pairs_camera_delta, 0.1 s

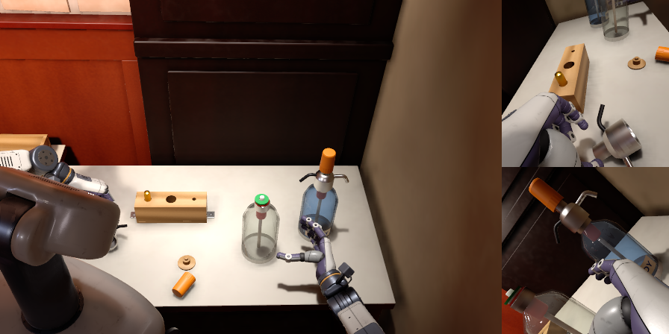R 105 178 1281, -86 -37 34, 50 -58 64, 96, tips 16 -21 118, 21 114 119, 4 115 121, -13 116 116, -28 113 96. L -410 137 1373, 11 90 43, -90 27 -33, 27, tips 15 -17 124, 15 -76 125, 6 -43 74, -10 -40 66, -21 -39 60. Base. Camera 1884, 4 -73 -69

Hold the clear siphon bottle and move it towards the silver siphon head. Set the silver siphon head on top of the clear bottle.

R: position x=-24 y=-8 z=+12 thumb thumb_x=+0 thumb_y=+4 thumb_z=+2 index index_x=+0 index_y=-4 index_z=+2 middle middle_x=+0 middle_y=-5 middle_z=+2 ring ring_x=+0 ring_y=-4 ring_z=+3 little little_x=+0 little_y=-4 little_z=+3 | L: position x=+1 y=+18 z=+12 rotation rx=+0.0 ry=-0.4 rz=-0.3 grip=-1 index index_x=+0 index_y=+0 index_z=+0 middle middle_x=+0 middle_y=+0 middle_z=+0 little little_x=+0 little_y=+0 little_z=-1
